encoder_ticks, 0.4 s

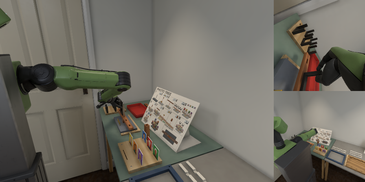R joints -33 83 112 -64 64, 411 -571 120, 0 -66 -75, 95 -23 20, 4, tips 11 33 124, 18 61 126, 7 43 67, -10 38 59. Torso joints 687. Base. Camera -651 -320 558, 90 -34 -28, -36 -93 -3
1669,2991,3320,1325,2772,4,11,33,124,18,61,126,7,43,67,-10,38,59,687,0,0,2048

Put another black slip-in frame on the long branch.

1668,2991,3320,1324,2773,13,15,27,124,16,67,125,7,43,73,-10,40,66,687,0,0,2048
